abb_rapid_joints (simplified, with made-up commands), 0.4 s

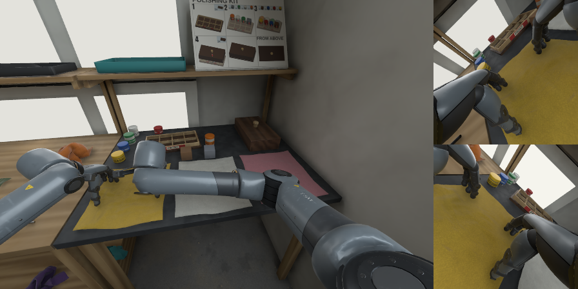R joints 59 34 -57 102 33 -90 74, 623 -19 16, 0 1 -100, 100 -10 0, 88, tips 16 -6 124, 28 99 125, 6 99 124, -17 99 121. L joints 54 54 -48 99 58 -64 28, 670 148 17, 0 0 -100, -91 42 0, 88, tips 17 6 124, 28 -99 125, 6 -99 125, -17 -99 121. Torso joints 465. Base. Head -25 32. Camera 130 -38 462, 77 -36 -53, -42 -91 0
T_ROB_R: MoveAbsJ [59.1,34.2,-57.0,101.7,33.1,-89.7,74.0], v10, fine, tool0;
T_ROB_R: g_MoveTo 88.4;
T_ROB_R: Set_thumb [16.3,-5.8,123.9];
T_ROB_R: Set_index [28.4,99.2,124.8];
T_ROB_R: Set_middle [5.6,99.0,124.3];
T_ROB_R: Set_ring [-17.3,99.2,120.9];
T_ROB_L: MoveAbsJ [53.6,53.7,-48.2,98.8,58.2,-63.7,27.6], v10, fine, tool0;
T_ROB_L: g_MoveTo 88.2;
T_ROB_L: Set_thumb [16.8,5.9,123.7];
T_ROB_L: Set_index [28.3,-98.7,124.6];
T_ROB_L: Set_middle [5.6,-98.9,124.7];
T_ROB_L: Set_ring [-17.3,-99.1,121.3];
Set_torso [465.0];
Set_base [0.0,0.0,0.0];
Set_head [-25.1,32.0];

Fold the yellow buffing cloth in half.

T_ROB_R: MoveAbsJ [58.7,33.9,-57.3,101.0,33.1,-89.1,73.9], v20, fine, tool0;
T_ROB_R: g_MoveTo 88.0;
T_ROB_R: Set_thumb [16.4,-5.9,123.9];
T_ROB_R: Set_index [28.3,98.7,124.3];
T_ROB_R: Set_middle [5.6,99.0,124.6];
T_ROB_R: Set_ring [-17.5,99.4,120.9];
T_ROB_L: MoveAbsJ [53.1,53.4,-48.3,98.0,58.3,-62.9,27.1], v20, fine, tool0;
T_ROB_L: g_MoveTo 88.4;
T_ROB_L: Set_thumb [16.9,5.9,123.8];
T_ROB_L: Set_index [28.3,-98.7,124.5];
T_ROB_L: Set_middle [5.6,-100.0,124.6];
T_ROB_L: Set_ring [-17.1,-98.7,121.5];
